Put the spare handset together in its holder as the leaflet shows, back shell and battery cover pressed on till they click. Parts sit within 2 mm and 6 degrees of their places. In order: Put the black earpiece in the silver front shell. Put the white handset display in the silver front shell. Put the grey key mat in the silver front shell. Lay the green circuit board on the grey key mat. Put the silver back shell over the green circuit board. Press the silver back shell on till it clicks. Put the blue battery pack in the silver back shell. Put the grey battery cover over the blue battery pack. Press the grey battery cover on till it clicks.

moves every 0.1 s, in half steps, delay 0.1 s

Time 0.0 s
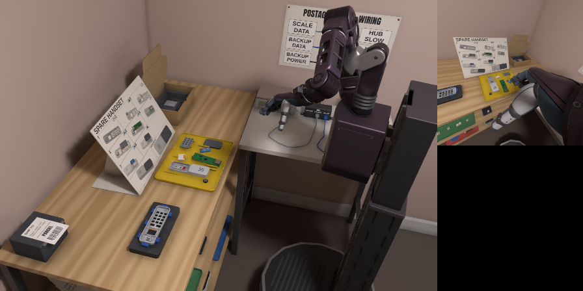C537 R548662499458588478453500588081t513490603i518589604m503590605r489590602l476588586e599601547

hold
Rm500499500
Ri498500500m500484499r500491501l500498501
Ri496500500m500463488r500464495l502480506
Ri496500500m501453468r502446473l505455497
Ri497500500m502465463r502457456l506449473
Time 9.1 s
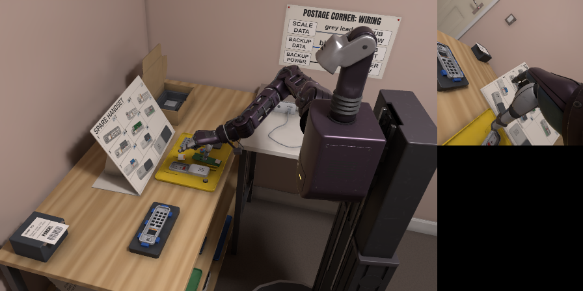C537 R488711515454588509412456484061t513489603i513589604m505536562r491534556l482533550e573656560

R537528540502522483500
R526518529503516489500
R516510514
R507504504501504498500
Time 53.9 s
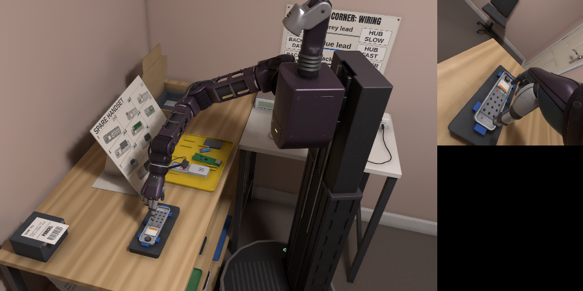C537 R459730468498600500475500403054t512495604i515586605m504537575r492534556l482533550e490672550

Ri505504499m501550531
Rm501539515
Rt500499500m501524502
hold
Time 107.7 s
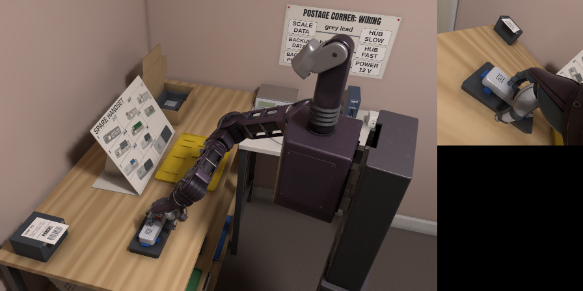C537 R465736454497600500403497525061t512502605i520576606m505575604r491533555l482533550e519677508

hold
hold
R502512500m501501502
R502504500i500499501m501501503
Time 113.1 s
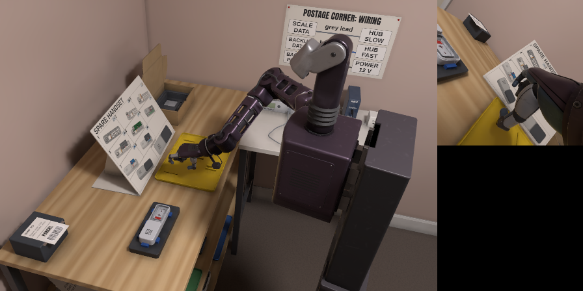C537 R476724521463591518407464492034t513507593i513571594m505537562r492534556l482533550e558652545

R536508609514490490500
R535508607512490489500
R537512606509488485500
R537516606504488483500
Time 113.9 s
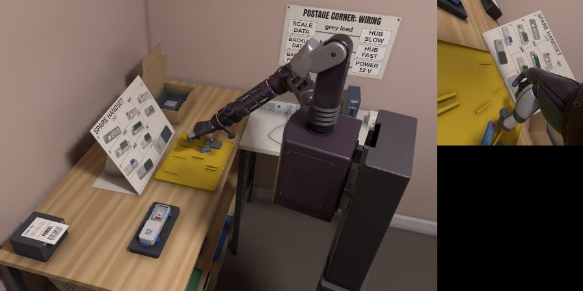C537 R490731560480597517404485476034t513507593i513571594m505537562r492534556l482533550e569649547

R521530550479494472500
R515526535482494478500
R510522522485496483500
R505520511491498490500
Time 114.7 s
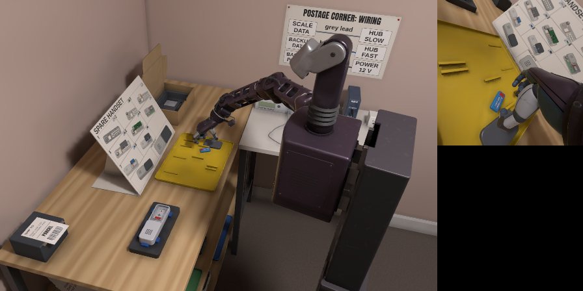C537 R494740570500600500404500473034t513507593i513571594m505537562r492534556l482533550e557658543

R501498498
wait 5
R500496498
hold
hold
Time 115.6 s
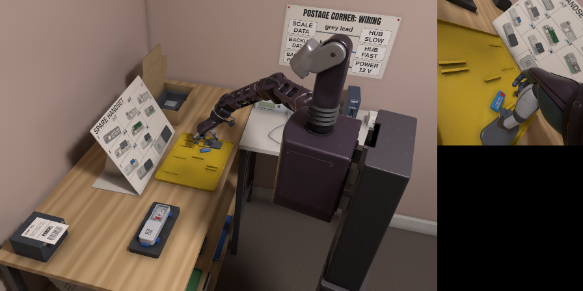C537 R494740570500600500404500473034t513507593i513571594m505537562r492534556l482533550e557658543

hold
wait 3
R501520498
R503540495502498500500
R503546495
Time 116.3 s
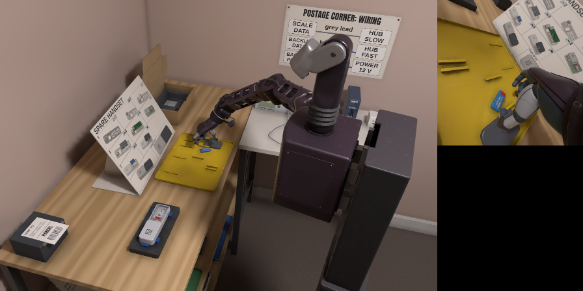C537 R495744570500600500404500473034t513507593i513571594m505537562r492534556l482533550e556661542

R501534498
R501524498
R501516498500500500500
hold
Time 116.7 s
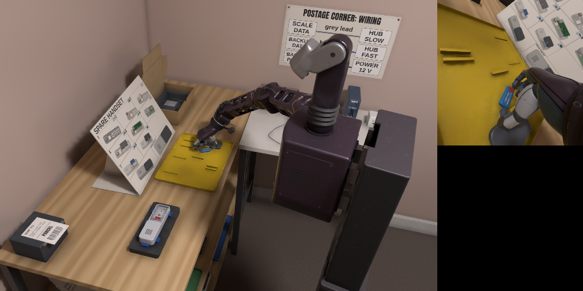C537 R495750570500600500404500472034t513507593i513571594m505537562r492534556l482533550e553667539

hold
hold
Rt500504498i500495498
Rt500506498
hold
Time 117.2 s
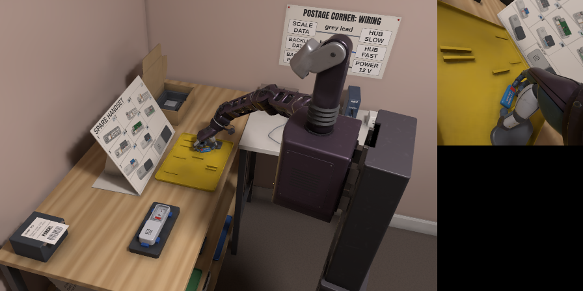C537 R495750570500600500404500472028t513511591i513567592m505537562r492534556l482533550e553667539

Ri501495499
Rt500503499i500497499
Rt501506498i501494498m500500498r500500498l500500499
Rm500500497l501500498
Rt500505499i500496499r500500497
Ri501495499m500500497l501500498
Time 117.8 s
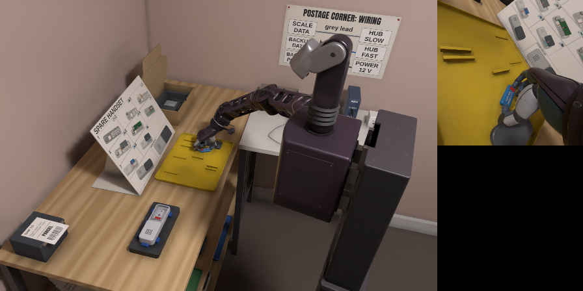C537 R495750570500600500404500472026t514513591i513566591m505537560r492534554l482533549e553667539

Rt500505499i501494499r500500498l500500498
Rt500506499i501493498m500500497r500500498l500500498
hold
Rt500508499i501491498m500500498r500500498l500501498
hold
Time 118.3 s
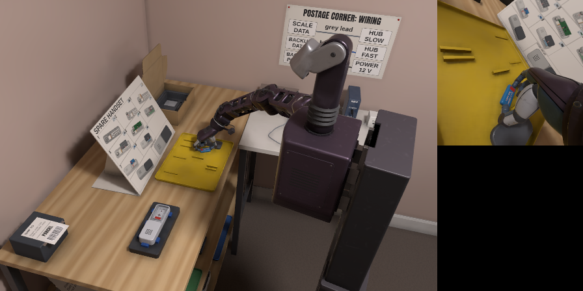C537 R495750570500600500404500472026t513513591i513566591m505537556r492534551l482533546e553667539

R499488496t500509498m500500498r500501498l500501498
R499470496
R491444490505496505500
R478422479514490513500m500501499r500501498l500501499
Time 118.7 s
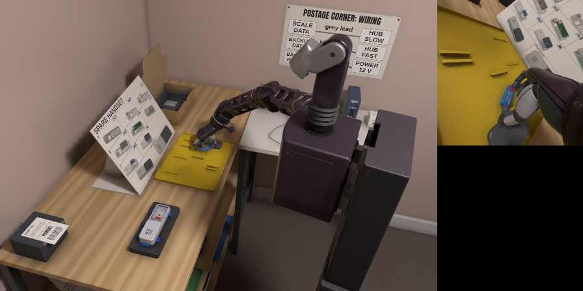C537 R494745569499600501404500472025t513513591i513566592m505537554r492534549l482534544e556662542

R469412467519486520500
R463416458522482523500
R458426449522478521500
R456432439522476521500
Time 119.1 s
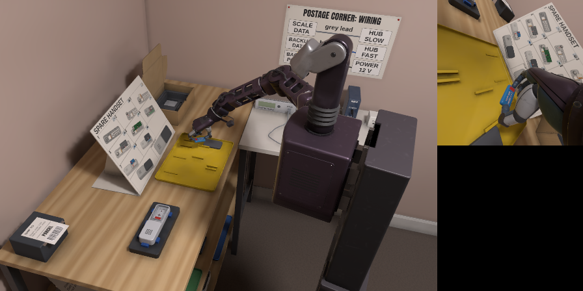C537 R485727561483597516410491458026t513514591i513566592m505538553r492535547l482535543e563650546

R457440426519474518500
R459450413518470514500
R464462400515466509500
R468472390509464504500
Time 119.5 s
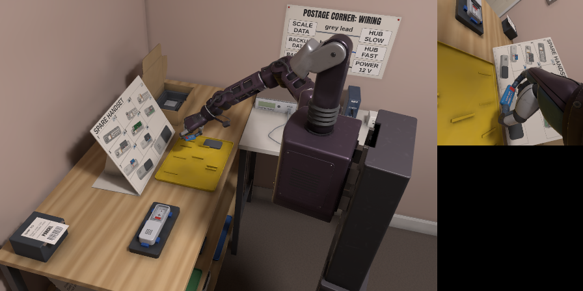C537 R478719548472593522419489442026t513514591i513566592m505538553r492535547l482535543e562642547

R471482386506464500500
R473490385504462499500
R475498387503462497500
R478504388503462495500
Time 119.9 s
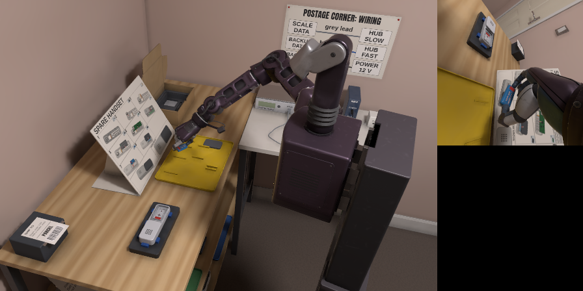C537 R472717526467593518436492423026t513514591i513566592m505538553r492535547l482535543e553638544

R478508388503464495500
R475512387500464494500
R475518387499466490500
R475522385498468484500
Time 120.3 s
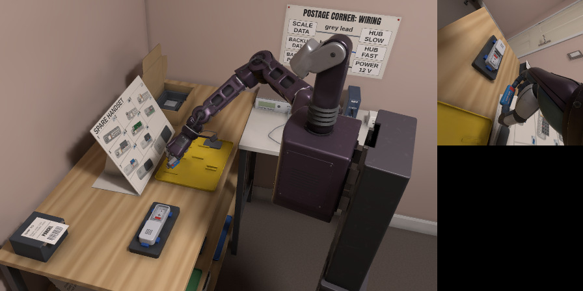C537 R467720501469594510458496409026t513514591i513566592m505538553r492535547l482535543e539638538

R474526389498472478500
R472530391497478472500
R472534398494484468500
R474536405494488467500
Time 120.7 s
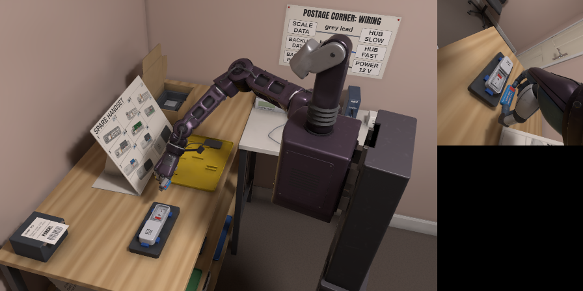C537 R462727481486599504471500404026t513514591i513566592m505538553r492535547l482535543e522642526

R480538422494490468500
R486538444494494477500
R491536465497498486500
R498530482
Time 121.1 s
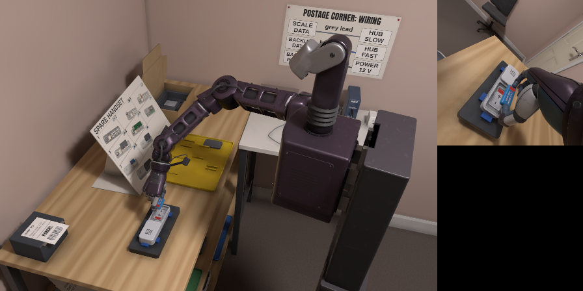C537 R460733472501600500475501403026t513514591i513566592m505538553r492535547l482535543e513651514

R500520494
hold
hold
hold
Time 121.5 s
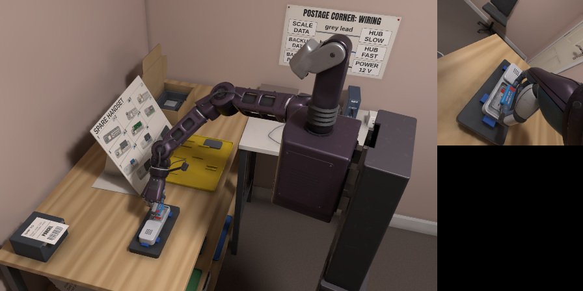C537 R460736471501600500475501403026t513514591i513566592m505538553r492535547l482535543e512653513

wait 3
R500506498500500498500
R500514498499500496500
R501520498499500496500e500526492
R501520498e503526495
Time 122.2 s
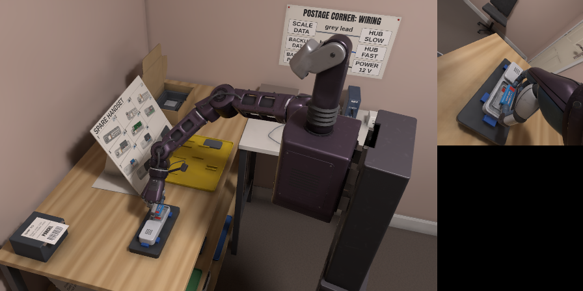C537 R460738471503600500475500403026t513514591i513566592m505538553r492535547l482535543e512656512

R501514498e503518497
R501510498e501512498
Re502506500
hold
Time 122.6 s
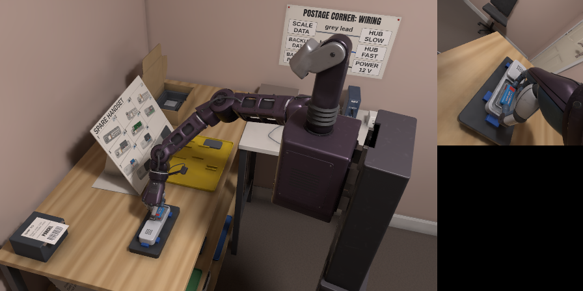C537 R460741471503600500475501403026t513514591i513566592m505538553r492535547l482535543e513659511

hold
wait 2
Rt501506499i501492498r500501500
Rt500502500i500497500
Rt499499500i500501500r500499500
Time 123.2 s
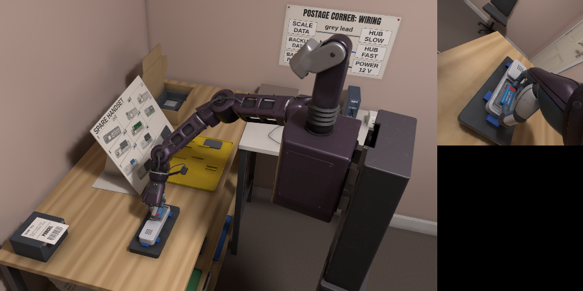C537 R460741471503600500475501403026t513513591i513566592m505538553r492536547l482535543e513659511

Rt499497500i499504500r500499500
Rt500496501i500505501
hold
Ri500503501
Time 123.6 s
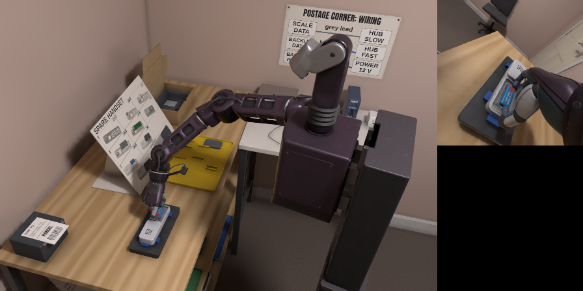C537 R460741471503600500475500403031t513510592i513570593m505538553r492535547l482535543e513659511

hold
Rt500498501
R501496498
R501490498i499503500
R500478498
R500466498i500499500m500499503r500500502l500500501
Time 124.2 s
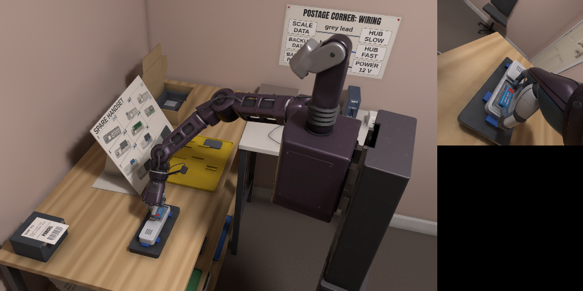C537 R460739471503600500475501403034t513508593i512572593m505538553r492535547l482535543e513657512

R501458498t500500499m500500505r500499505l500498504
R501456498m500500505l500499503
R501464498m500500505l501499504
R501476498m500499504r500500502l501499503
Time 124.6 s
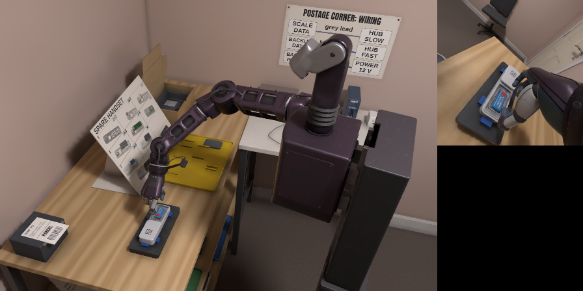C537 R460731471503600500475501403033t513508592i513570593m505537559r492534552l482534547e513651514

Rm500499503
Rr500500502
R500498498m500500501l500500501
Rr500500502l500500501
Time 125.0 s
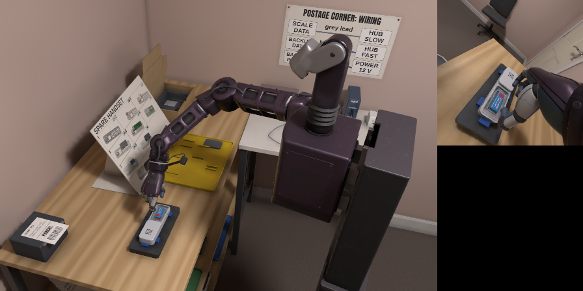C537 R460730471503600500475501403032t513508592i513570593m505536562r492534554l482533549e513650515

hold
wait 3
R503500497
hold
hold
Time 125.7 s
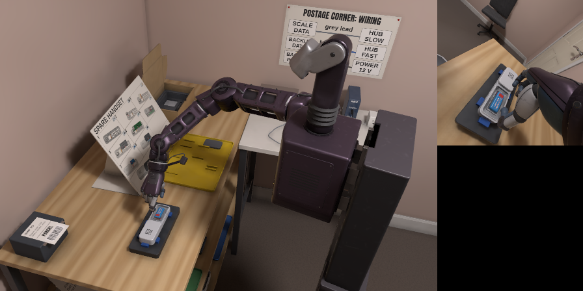C537 R460730471503600500475501403032t513508592i513570593m505536562r492534555l482533550e513650515

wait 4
Rt500499501i500501501m500500501
Rt501497506i501505507m499501510
Rt503490511i503512511m499512529
Rt502485510i506515509m499537539
Rt501485505i505512504m501549531
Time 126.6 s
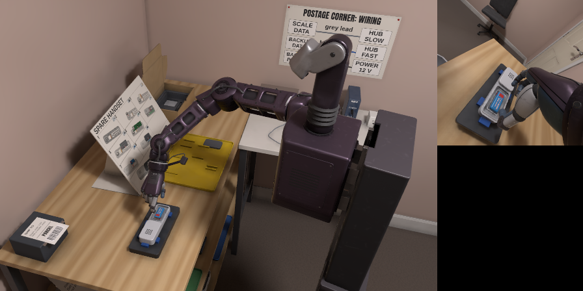C537 R460730471503600500475501403046t515502601i514581602m504541583r492534555l482533550e513650515

Rt499492501i505505501m501535513
Rt498496499i502501500m501522501
Rt498498500
Rm500506500
